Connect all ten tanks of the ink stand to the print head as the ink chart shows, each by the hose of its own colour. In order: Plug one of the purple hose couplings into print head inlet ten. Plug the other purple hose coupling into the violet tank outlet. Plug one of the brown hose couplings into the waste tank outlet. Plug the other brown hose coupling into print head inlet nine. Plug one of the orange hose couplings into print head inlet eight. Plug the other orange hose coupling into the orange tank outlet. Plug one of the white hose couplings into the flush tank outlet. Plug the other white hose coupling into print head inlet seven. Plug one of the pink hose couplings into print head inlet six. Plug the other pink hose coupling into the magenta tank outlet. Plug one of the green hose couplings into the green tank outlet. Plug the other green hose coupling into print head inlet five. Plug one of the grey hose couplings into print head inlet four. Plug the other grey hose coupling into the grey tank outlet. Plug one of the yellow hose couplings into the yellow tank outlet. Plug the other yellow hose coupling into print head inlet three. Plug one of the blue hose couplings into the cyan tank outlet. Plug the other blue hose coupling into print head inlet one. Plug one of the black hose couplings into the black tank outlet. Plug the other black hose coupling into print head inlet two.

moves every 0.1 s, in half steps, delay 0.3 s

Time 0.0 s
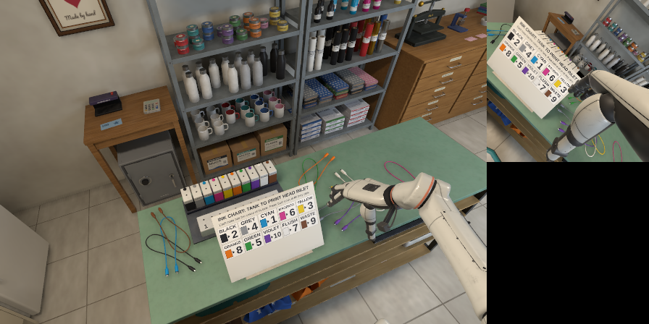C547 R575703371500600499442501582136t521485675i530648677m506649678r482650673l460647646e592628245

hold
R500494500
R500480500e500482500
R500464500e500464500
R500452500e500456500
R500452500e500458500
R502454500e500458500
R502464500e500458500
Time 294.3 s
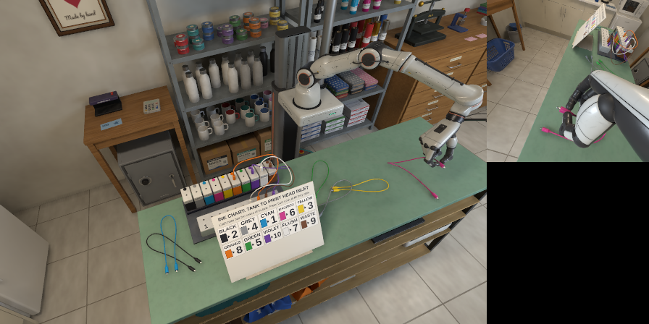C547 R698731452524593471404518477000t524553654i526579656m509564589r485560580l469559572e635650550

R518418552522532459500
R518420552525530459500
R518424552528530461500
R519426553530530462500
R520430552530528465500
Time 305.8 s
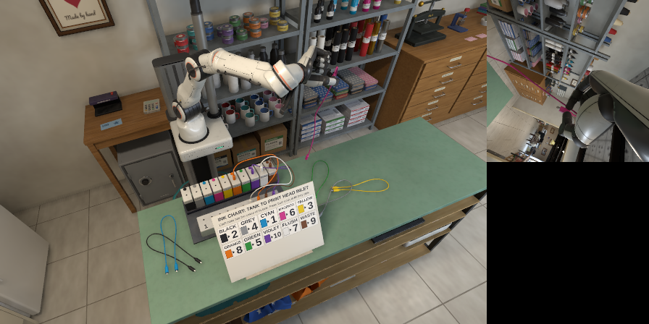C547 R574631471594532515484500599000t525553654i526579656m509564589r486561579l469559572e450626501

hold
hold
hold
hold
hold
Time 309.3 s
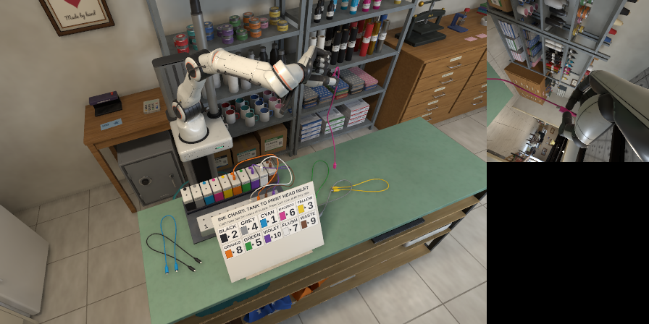C547 R574631471594532515484500599000t525553654i526579656m509564589r486561579l469559572e450626501

hold
hold
hold
hold
hold
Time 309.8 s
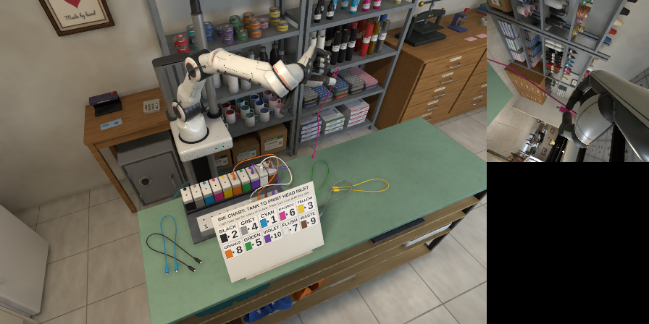C547 R574631471594532515484500599000t525553654i526579656m509564589r486561579l469559572e450626501

hold
hold
hold
hold
hold
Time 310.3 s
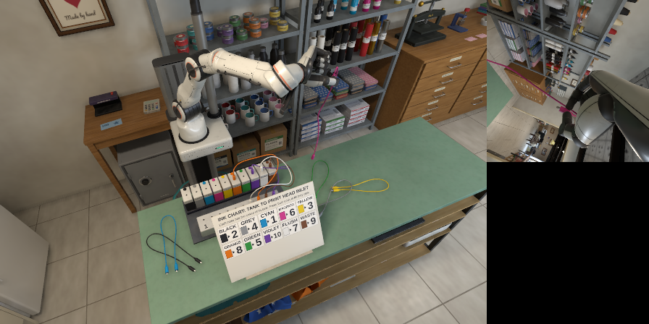C547 R574631471594532515484500599000t525553654i526579656m509564589r486561579l469559572e450626501

hold
hold
hold
hold
hold
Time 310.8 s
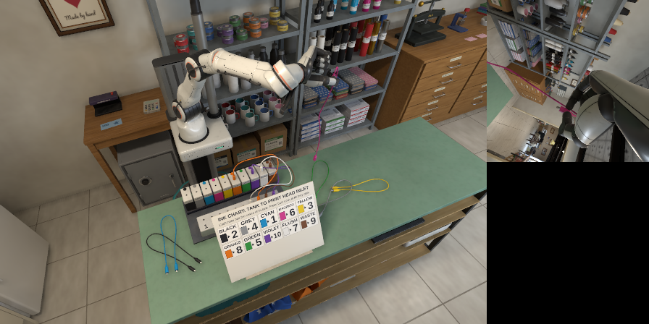C547 R574631471594532515484500599000t525553654i526579656m509564589r486561579l469559572e450626501

hold
hold
hold
hold
hold
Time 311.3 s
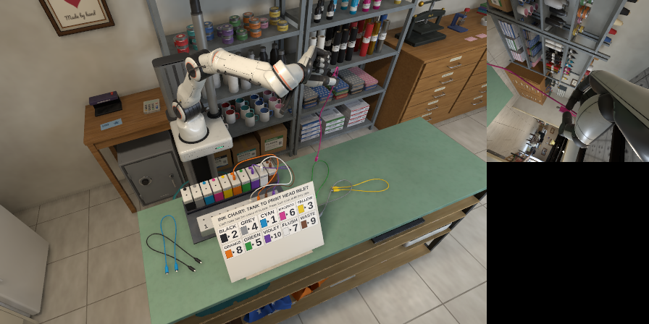C547 R574631471594532515484500599000t525553654i526579656m509564589r486561579l469559572e450626501

R493514496
R490532489
R488548488499502502500
R485560493500502504500
R475572492
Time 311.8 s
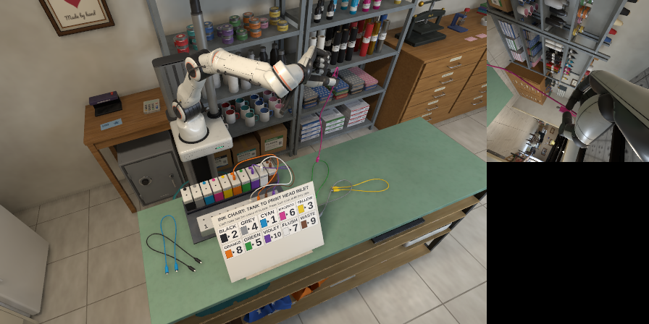C547 R574632470594532515484500599000t525553654i526579656m509564589r486561579l469559572e450626501

R460582485500502504500
R437578473500502507500
R417568467499502509500
R404564461498502511500
R404562461500504512500
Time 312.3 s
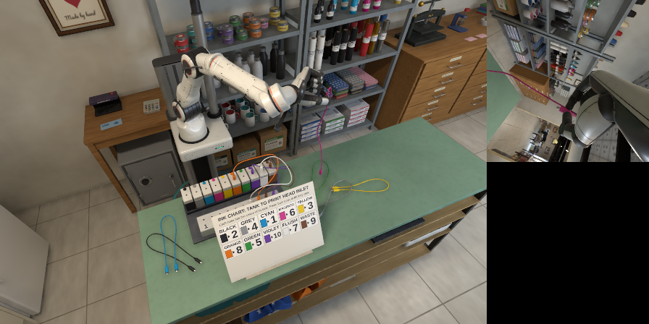C547 R568650467593533513486500599000t525553654i526579656m509564589r486561579l469559572e446623503

R407564460499504513500
R409568461499502513500
R411570462499502513500
R409574461499504513500
R411574462499504513500
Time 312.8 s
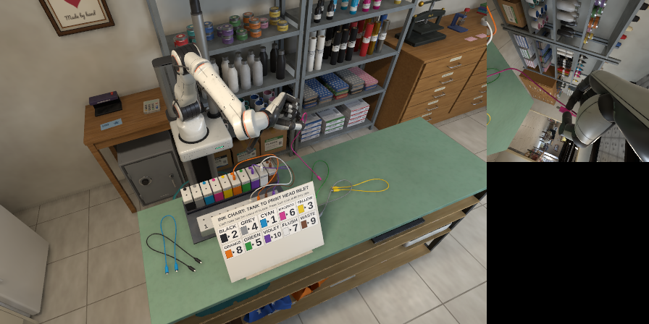C547 R544669456591540509490500600000t525553654i526579656m509564589r486561579l469559572e437620503

R411574462501504514500
R413572462499504513500
R412574461499504513500
R412574461500504512500
R412574461500504512500
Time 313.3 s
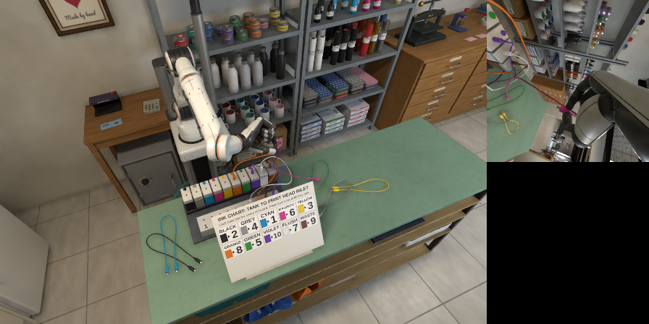C547 R521690445587548506494499600000t525553654i526579656m509564589r486561579l469559572e431621499

R415576463498504511500
R418582465498504511500
R433588471498504511500
R451590480499504509500
R474582489499502506500
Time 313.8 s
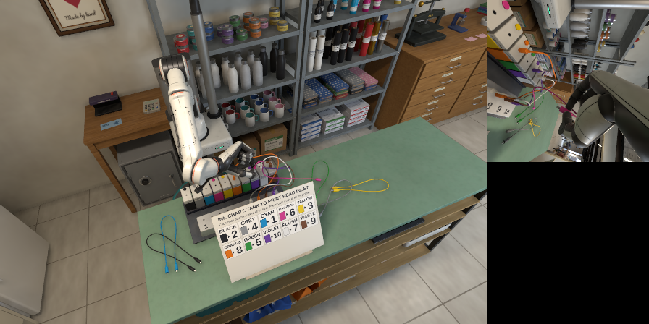C547 R497710435583555502498499600000t525553654i526579656m509564589r486561579l469559572e426625490

R487572494499502506500
R494560499499502506500
R497544501
R499522502
hold
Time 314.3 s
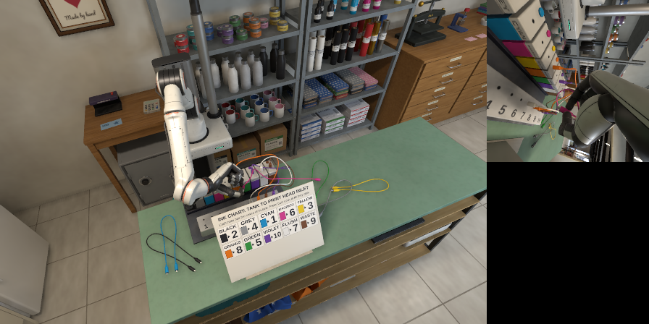C547 R486733430580560501500499600000t525553654i526579656m509564589r486561579l469559572e424632480

hold
hold
hold
hold
hold
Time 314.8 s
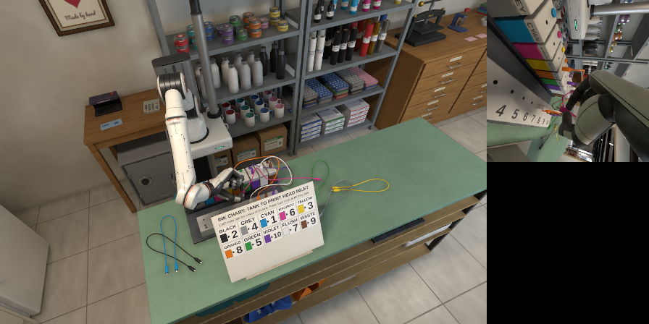C547 R486740430579561500500500600000t525553654i526579656m509564589r486561579l469559572e424634478

R500514500499502497500
R502528501500502496500
R503540502500500493500
R503544502499500490500
R502548501499502490500
R502544501500502493500t504523486i504480489
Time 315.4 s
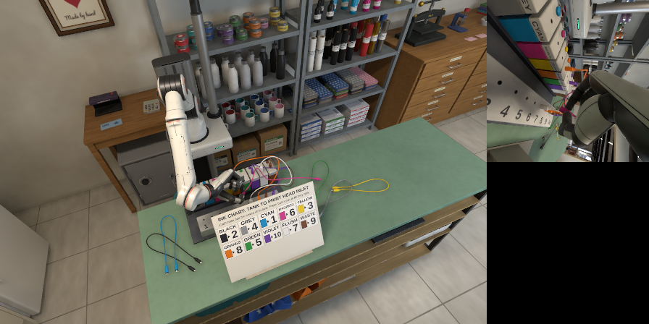C547 R486743429580560500501499600000t525553654i526579656m509564589r486561579l469559572e425636476

R501534503
R499524502
R499516502498500499500
R499510502
R499508502
